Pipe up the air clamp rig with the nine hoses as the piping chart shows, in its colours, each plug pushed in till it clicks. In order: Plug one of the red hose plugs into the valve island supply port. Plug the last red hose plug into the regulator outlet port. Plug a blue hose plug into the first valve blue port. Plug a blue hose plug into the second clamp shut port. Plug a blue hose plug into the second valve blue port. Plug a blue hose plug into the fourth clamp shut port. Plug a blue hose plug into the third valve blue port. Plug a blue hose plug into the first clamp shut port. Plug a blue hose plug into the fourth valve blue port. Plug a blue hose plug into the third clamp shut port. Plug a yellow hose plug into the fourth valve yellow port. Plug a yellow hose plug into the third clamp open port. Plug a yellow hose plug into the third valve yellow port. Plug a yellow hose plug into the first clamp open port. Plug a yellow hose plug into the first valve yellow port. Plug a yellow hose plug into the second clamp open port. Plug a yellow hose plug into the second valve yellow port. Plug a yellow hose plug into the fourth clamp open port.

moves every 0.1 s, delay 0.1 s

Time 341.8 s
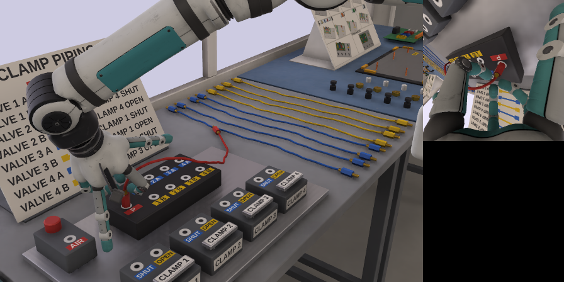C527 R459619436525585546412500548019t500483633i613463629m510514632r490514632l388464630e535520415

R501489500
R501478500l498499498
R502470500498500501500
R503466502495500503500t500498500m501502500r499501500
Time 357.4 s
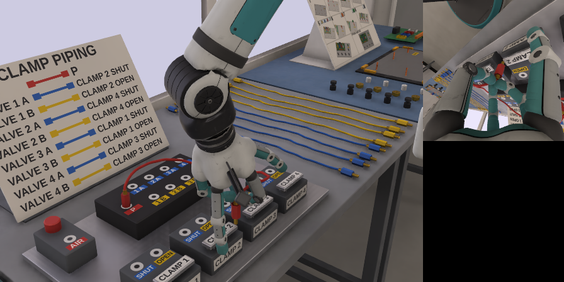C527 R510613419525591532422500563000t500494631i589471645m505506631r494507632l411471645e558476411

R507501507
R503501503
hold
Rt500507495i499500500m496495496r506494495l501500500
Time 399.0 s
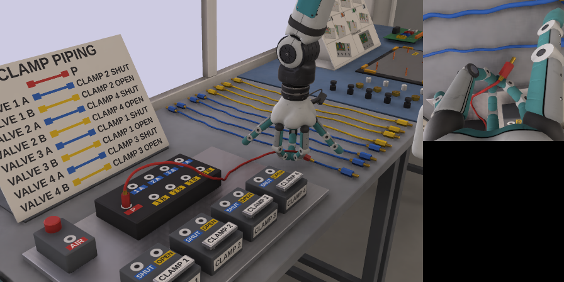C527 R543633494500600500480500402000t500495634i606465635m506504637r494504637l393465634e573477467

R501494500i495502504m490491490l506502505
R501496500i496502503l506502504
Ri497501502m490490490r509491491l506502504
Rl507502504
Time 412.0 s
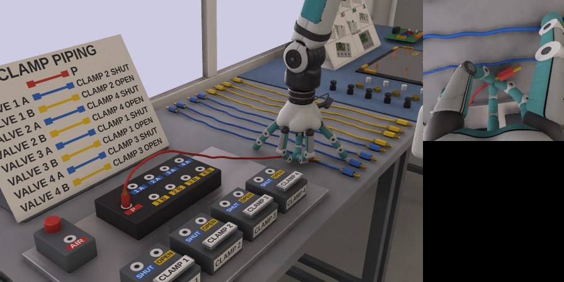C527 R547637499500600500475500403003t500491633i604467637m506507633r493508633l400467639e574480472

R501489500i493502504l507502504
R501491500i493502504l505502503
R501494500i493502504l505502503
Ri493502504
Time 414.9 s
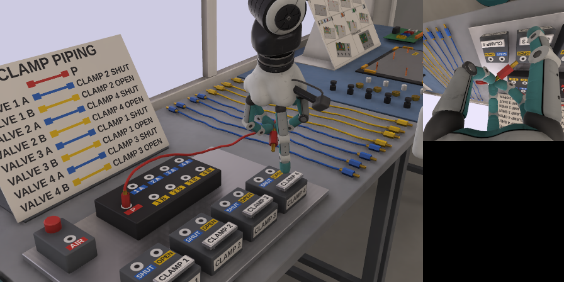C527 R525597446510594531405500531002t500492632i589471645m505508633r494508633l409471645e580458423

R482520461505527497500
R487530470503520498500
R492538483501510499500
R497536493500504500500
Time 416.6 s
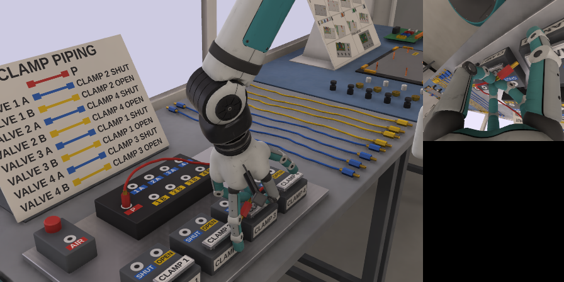C527 R516621428525591532422500563003t500492633i589470645m505508633r494508634l411471645e556478415

R499503498500500500500t500506495m496493495r505494494
R499501498t500505496m497494495r504495495
R499497498t500506495m496493495r505494495
R499494497t500507494m495493494r506493494
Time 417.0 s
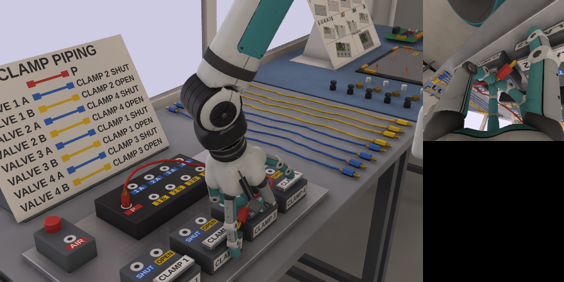C527 R515622427526591532422500563003t500492632i589470645m505508633r494508634l411471645e555479414

R498492495t500509493m495492493r506492493
R498492495t500510492m494491492r507492492
R498492495t500508493m495492493r506493493
R497493494t500507494i499500500m495493494
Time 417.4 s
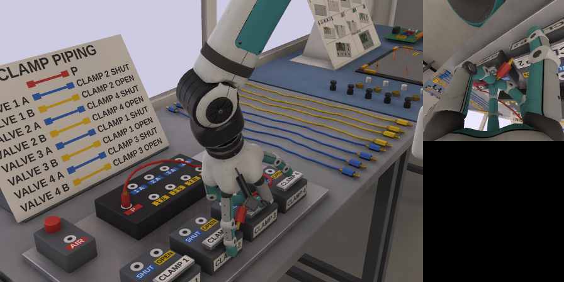C527 R514619425526591532422500563002t500492632i589471645m505508633r494508633l411471645e556478413

R497493493t500505497m497495496r504495496
R497494493
R496495493t500503497i503499499m498496497r503497497l497499499
R497496493t500504497i506498497l495498497
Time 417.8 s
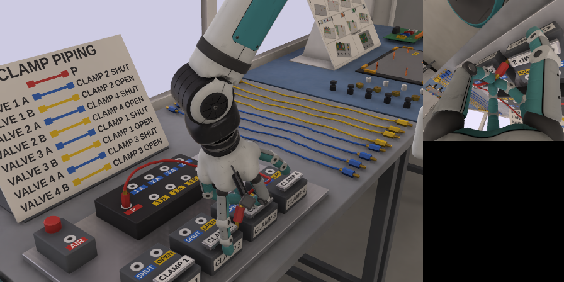C527 R512617422526591532422500563003t500492633i588471645m505508633r493508634l411471645e556478412

R497497493i507498496l493498497
R497497494t500505496m497496497r504496497
R500497498t500506495i502500499m497495496r504496496l498500499
R505496505i499500501l501501500
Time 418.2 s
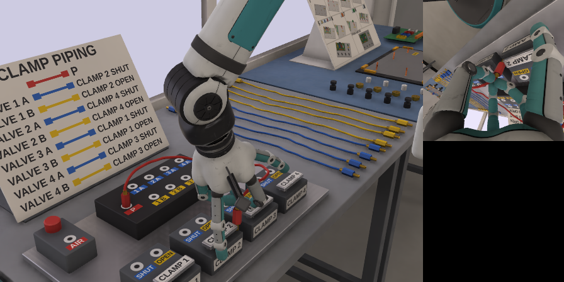C527 R510616419526591532422500563003t500491634i595469642m505508633r493508634l404469642e556478411

R507495507t500507494m497494495r505495495l501500500
Rm496494495l501500500
Ri499501500l501500501
Rt500506495i498501501m497495496r505496496l503501502
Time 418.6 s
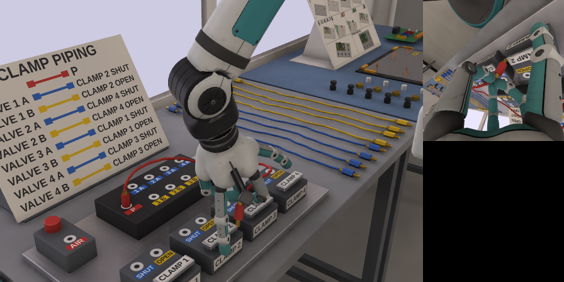C527 R512615421526591532422500563003t500491633i594469643m505508633r493507633l406469642e557477412

Ri497501501l504501502
R501492500
R502481501i497501501l503501501
R497472500500498500500
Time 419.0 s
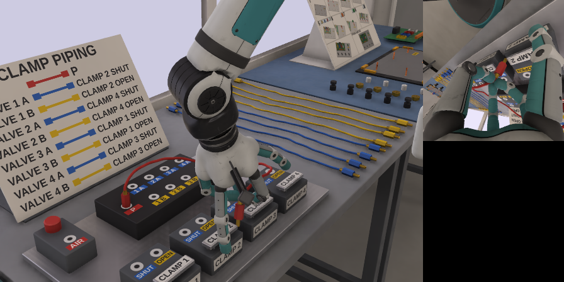C527 R511612421526591532422500563003t500491633i591470644m505508633r493507633l410471644e559474412

R489469500500495499500t500505497i501500500m498496497r504497497l499500499
R476474499502490498500i505499498l495498498
R464482498503486498500i506498497l494498497
R455488497504483498500i506498497l493498497
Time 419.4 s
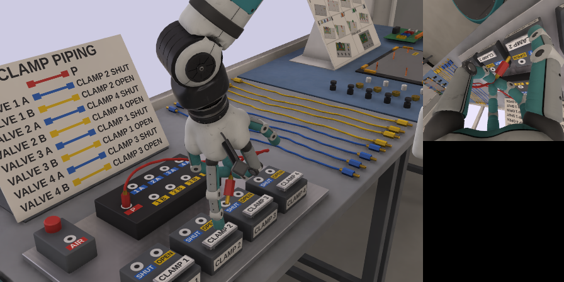C527 R504601421523590536416500554003t500491634i592470644m505508633r493508634l408470643e560474411

R450491497505481498500t500505496m497496497
R449493497505480499500m497495496r504496496l498499499
R449494497505480499500t500506495
R449493497505480499500m496494495r505495495
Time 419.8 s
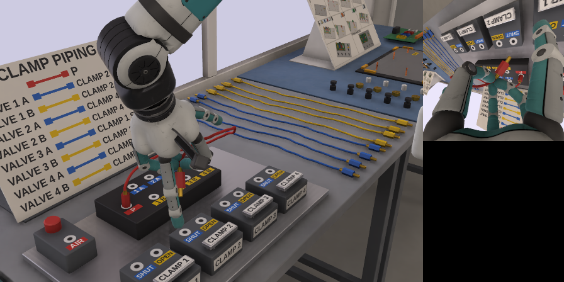C527 R480597419514587547404501527003t500491634i597468641m505508633r493508634l403468641e552484407

R448493497505480500500t500505496m497496497r504496496l499500499
R448494497505479501500i503499498r504497497l497499498
R449495497505479501500i505498497l495499497
R451500497505480502500i505498496l495498497
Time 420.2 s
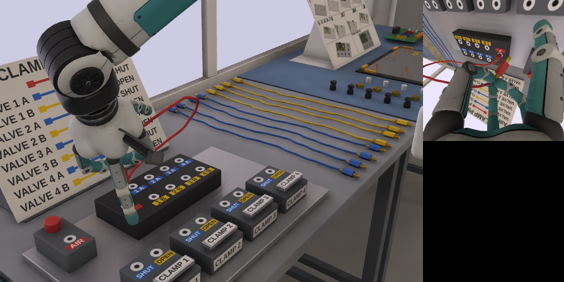C527 R456595418499583556400501497003t500491633i598468640m505508633r493508634l402468640e545497404

R453509497505481502500i504499497l496499497
R465521498504486502500l497499498
R482533499502492502500
R494534500i501499499
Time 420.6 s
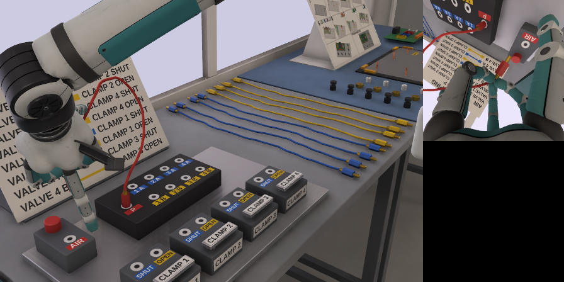C527 R438601417485579559404501474003t500491633i603467637m505508633r493508634l397466637e539513402

R500527500i501500500r504496496
R502517500i499500501m497495496l501500500
R502511500t500506495i495502503r505495495l502501501
Ri494502504l505502503
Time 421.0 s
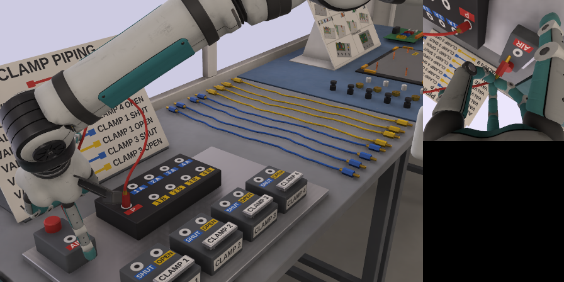C527 R437612417483579559404500472003t500491633i604466637m505508633r493507634l397466637e538519402

R502501501i494502504l506502504
Ri493502504l507502504
Ri493502504l507502504
Rl507502504
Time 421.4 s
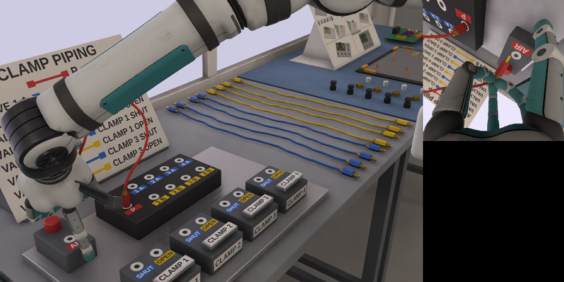C527 R437613417483579559404500472003t500491633i595469642m505508633r493507633l403469641e538519402

Ri495502502l506502503
Rl505501503
R500500498
R498502495
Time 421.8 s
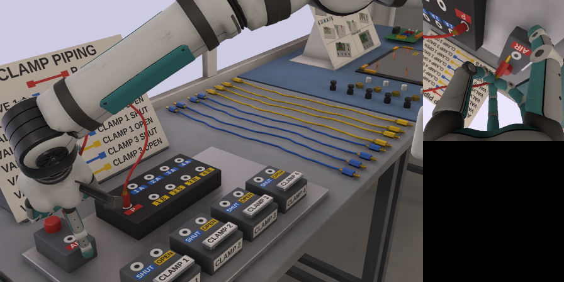C527 R437613417483579559404500472003t500491633i589471645m505508633r493507633l409471644e538520402

R498504495
R499503497500499500500
R500502499
hold
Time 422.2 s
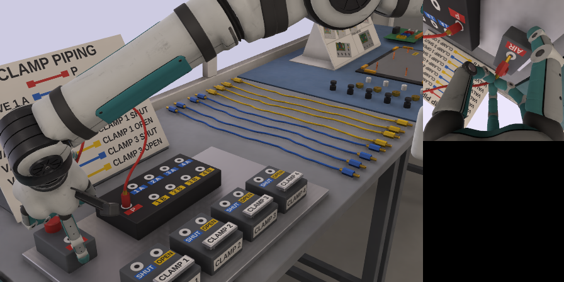C527 R435615415483579559404500472003t500491633i589471645m505508633r493507633l410471645e537524401

R502499500
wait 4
R502498500
hold
hold
hold
R500500502
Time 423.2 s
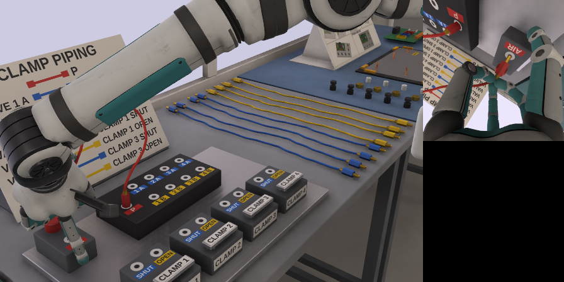C527 R435615415483579559404500471003t500491633i589471645m505508633r493507633l410471645e537524401

R499503504500501500500
R498504504
R498504504
R500502502
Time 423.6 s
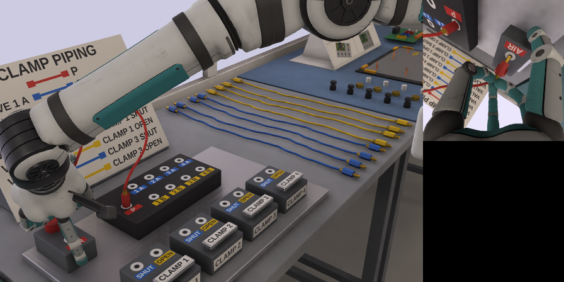C527 R434617416483579559404500472003t500491633i589471645m505508633r493507633l410471645e536529402

R502501500
R503500498
R505501498
R506500497t500504497i501499500m497496497r504497497l500500499
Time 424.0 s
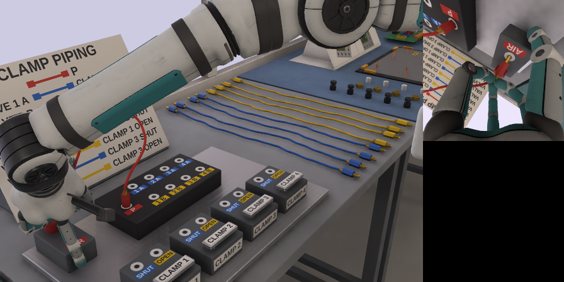C527 R434618416483579559404500472002t500492633i589471645m505508633r493507633l410471645e536528402

R508499496i505498498m498496497l495499497
R509499496i508497496l492498496
R509499495i509497495l491497495
R508500495500500500500i508497495l492497495
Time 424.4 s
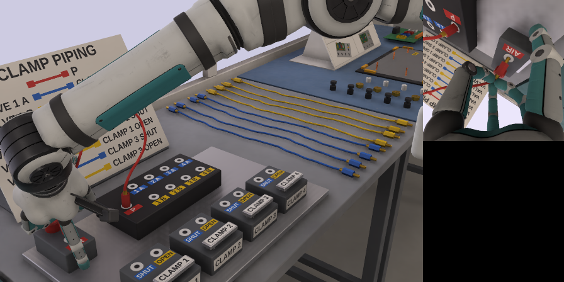C527 R436617414483579559404500472003t500491633i595469642m505508633r493507633l405469642e537524401

R508500495i506498496l494498496
R508500495i505499497l495498497
R508501495
R506502497t500505496
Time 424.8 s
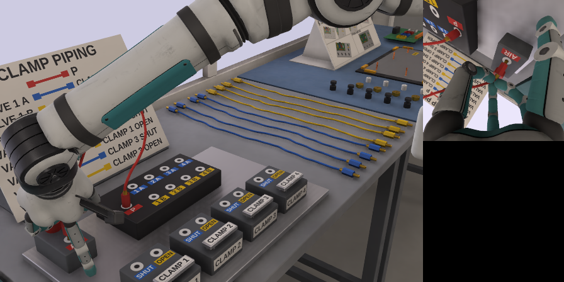C527 R438617412483579559404500472003t500491633i602467638m505509633r493507633l397467637e538521400

R503503499t500506496i499500500m497494496r505496496l501500500
Rt500506495i498500501l501500500
Rt500507495i497501502m497493495r505495495l502501501
Rm497492495r506495495l503501502
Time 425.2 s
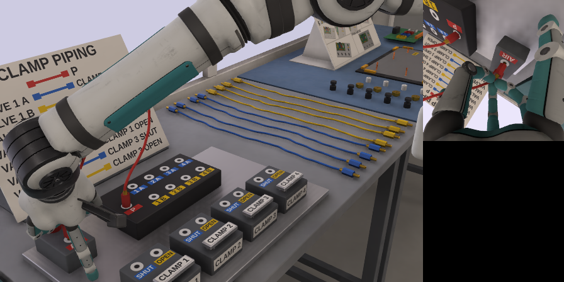C527 R438617412483579559404500472003t500491633i602467638m504509633r493507633l398467637e538522399

Rt500508494i497501502m496492494r506495494
Ri497501502r506494494l504501503
Rt500509493i496501502m496491494l504501502
Ri496501502m495491493r507493493l504501502
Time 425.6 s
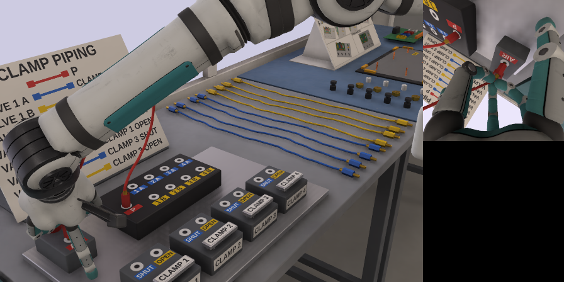C527 R439617412483579559404500472003t500491633i599468640m504509633r493507633l401468640e538522399

Rt500510492i496501502m495490493l504501502
Ri497501502m495490492r507493492l503501502
Rt500511491i497501502l503501502
Ri497501502m494489492r508492492l503501502
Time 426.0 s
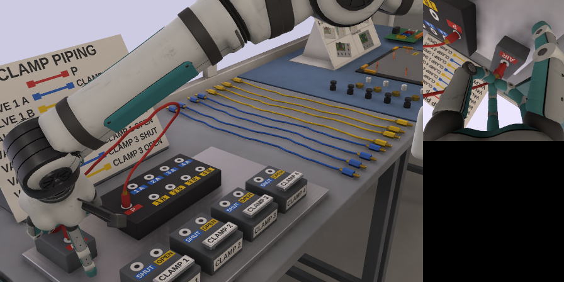C527 R439617412483579559404500472002t500492633i595469642m504509633r493506633l405469642e538522399

Ri496501502m494489491r508492491l504501502
Rl503501502
Ri497501501l503501501
R503503500i498501501
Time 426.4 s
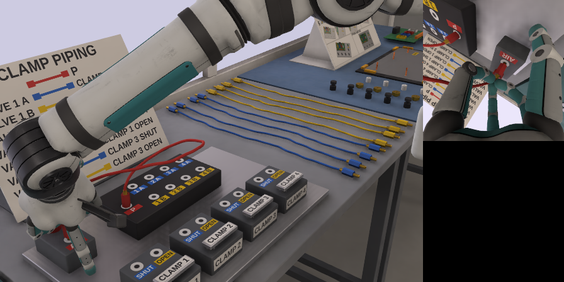C527 R439617412483579559404500472002t500492633i591470644m504509633r493506633l409470644e538522399

R502505500
R502507500t500511491
R503509500
R503510500
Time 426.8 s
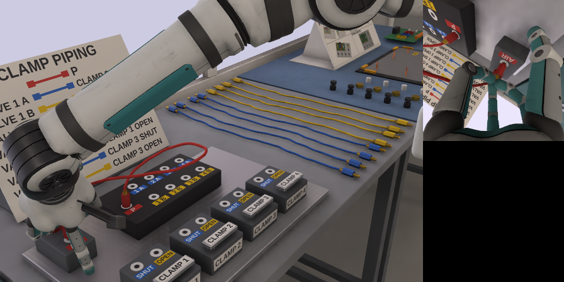C527 R438618412482579559404499472002t500492632i589471645m504509632r493506633l411471645e538524399

R503511501
R503510501
hold
hold
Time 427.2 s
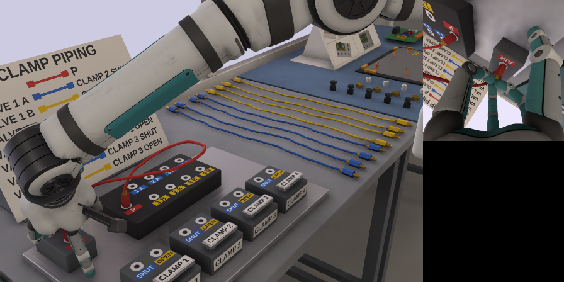C527 R438619412482579559404499472002t500492632i589471645m504509632r493506632l411471645e538525399

hold
hold
hold
R503502500
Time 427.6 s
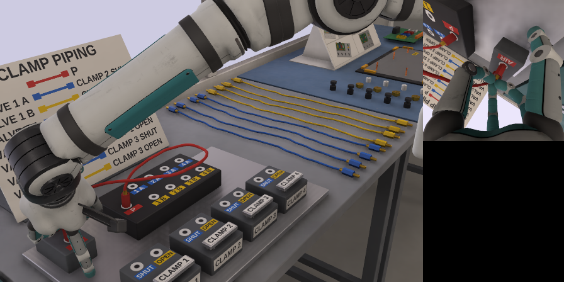C527 R438619412482579559404499472002t500492632i589471645m504509632r493506632l411471645e538525399

R502497501r508493492
R502497501t500506494i506498497m497493495r505496495l494498497
Rt500498498i516495491m502500498r500503498l484495491
R502497500t500492500i517494489m506505500r497507500l481494488
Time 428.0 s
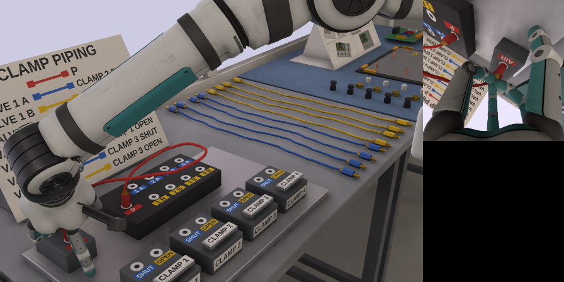C527 R438619412483579559404500472003t500491632i595469642m504509632r493506632l405469642e538523399

Rt500491500i518494487r497508500l484495489
Rt500492501m505504501l489497491
Rt500496501m502502501
Rt500499500r500501500
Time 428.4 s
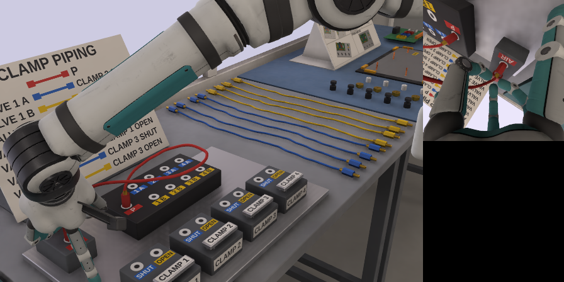C527 R438619412483579559404500472019t500482633i612463630m510513633r490514632l388464630e538523399

Rt500501500
hold
hold
R502489500
R501477500
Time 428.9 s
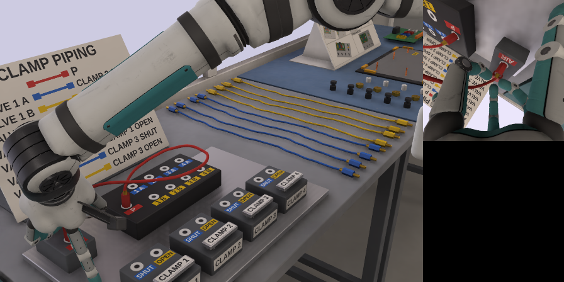C527 R439618412483579559404500472019t500483633i612463630m510514633r490514632l387464629e538522400

R501469501496500499500
R501464502491500498500t500498500m501502500r499501500
R501456504485500496500t500495500m503505500r497504500
R501449506480500494500t500492500m505507500r495507500
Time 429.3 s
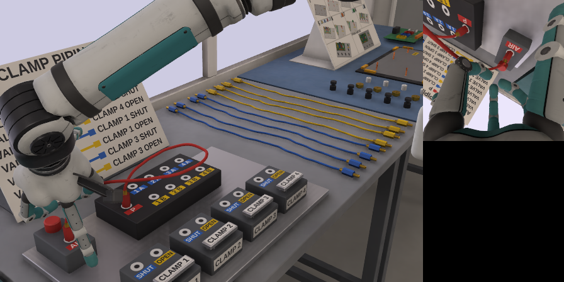C527 R438605412485584551404500472020t500482633i612464630m511514633r490515632l387464629e540509404

R500445508477500493500t500491500m505507500r494507500
R501445509476500493500m504505500
R511450514477499493500
R523457519480498494500
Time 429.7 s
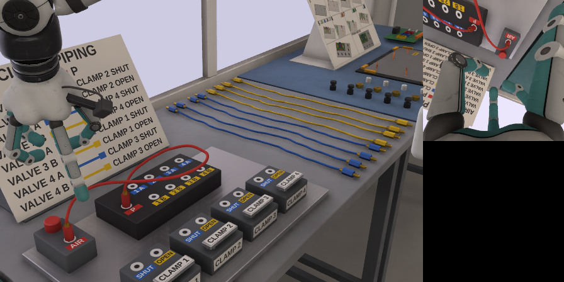C527 R439582415494598520404500472038t500472633i612464630m516522633r484522632l387464629e543497415

R534472523487497496500
R543488524494497498500
R547497524497497499500
R549499526499497499500
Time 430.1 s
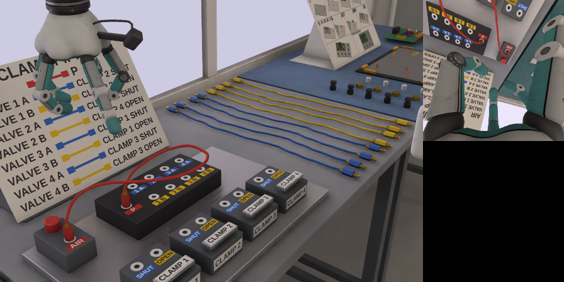C527 R454572424498600504405499468040t500472633i612464630m516522633r484522632l387464629e555478423

R550501527500496499500
R550501527500496499500
R550500527500497499500
R550500526500497499500t500502500m499499500r501500500
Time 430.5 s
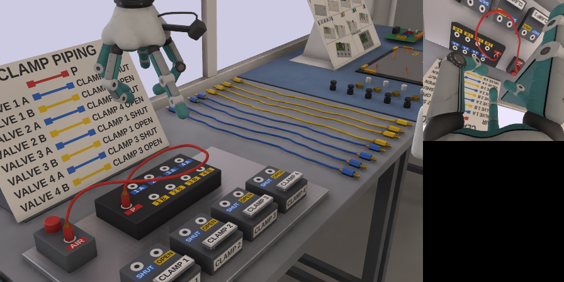C527 R475573437498600503407499462040t500472633i612464630m516522633r484522632l387464629e570464428

R550501526500496499500t500505500m497496500r503497500
R549501526500496499500t500508500m495493500r505494500
R549500526500497499500t500505500m497496500r506492500
R550500526500497499500t500504500m497495500r503496500
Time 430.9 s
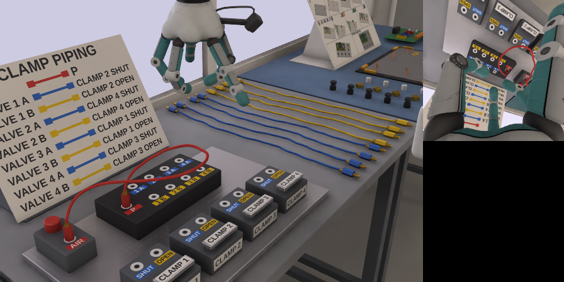C527 R497574448499600502410500457029t500478633i612464630m513518633r487519633l387464629e585456431

R550501527500496499500t500504500m497496500r502496500
R550501527500496499500t500500499m499499500r500499500
R549502526500496499500t500503498i499500500m498497498r503496498l502500502
R549503526500496499500t500502500i501500499m499499499r501499500l501500500
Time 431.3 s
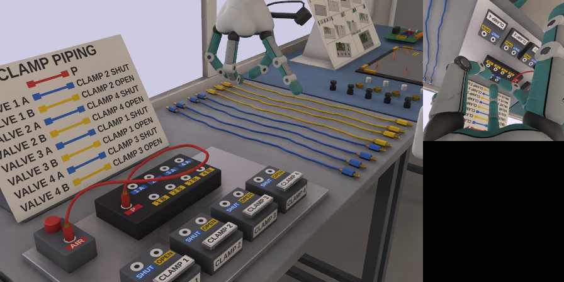C527 R518575461499600502412500452021t500481632i612464630m511515633r489515633l387464629e598451432

R548508526500497500500t500503499i500500499m498497498r502498498l502500501
R547513525500497500500t500506496i499500501m496495496r503496496l504501503
R545521524500496499500t500499501i503499497m500501501r500500501l498499498
R542527523500496499500t500499502m501502502r499502502l494498494
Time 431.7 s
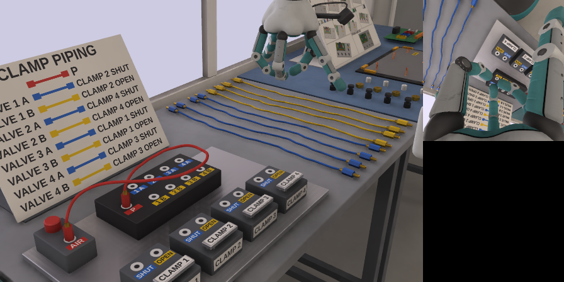C527 R539579472498600501415499447012t500485630i609465633m508511630r492511630l393465634e606450433

R540531522500496499500
R539533521501497499500l496499496
R538534520501497499500i504499496l496499496
R537535520500496500500
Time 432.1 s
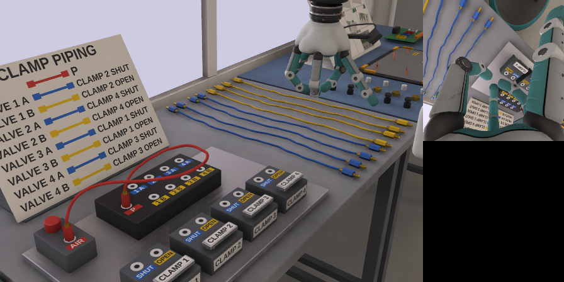C527 R556594482499600500418500442018t500483633i610464632m510514633r490514632l390464632e603451441

R532540518500496500500
R526545514501496499500
R516549508501496499500
R507550504501496500500
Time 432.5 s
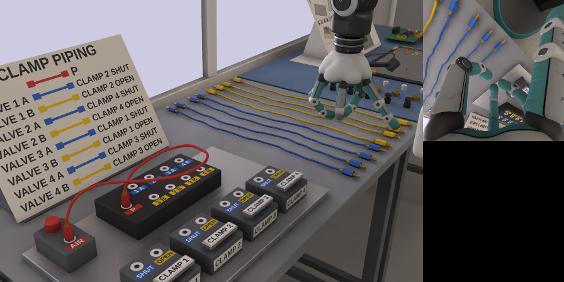C527 R569612489500600500422500437018t500483633i611464631m510514633r490514633l390464632e595459458

R503541502
R501528500501499500500
R501516499
R501509499500499500500
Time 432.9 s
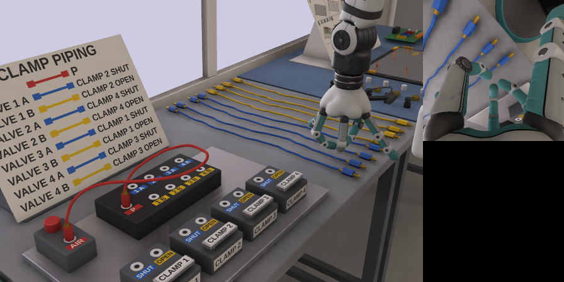C527 R570629489500600500424500435018t500483633i611464631m510514633r490514633l390464632e587468468

R501504500
hold
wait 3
R500500500
R500501499
